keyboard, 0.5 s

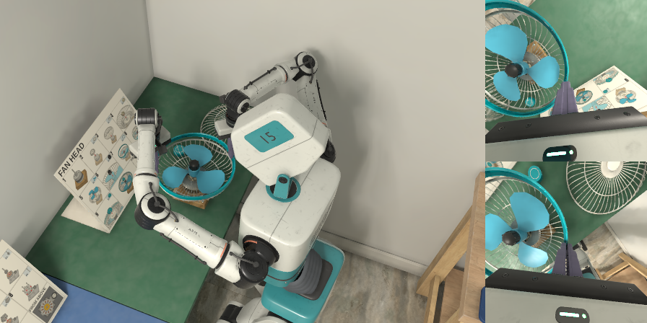R 35 1454 1169, -2 100 -1, 94 2 35, 3. L -229 1442 1076, 0 100 0, -73 0 -69, 0. Base. Camera 1622, 4 79 61, 100 -5 0

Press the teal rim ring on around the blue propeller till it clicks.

R> f9 x3 L> f11
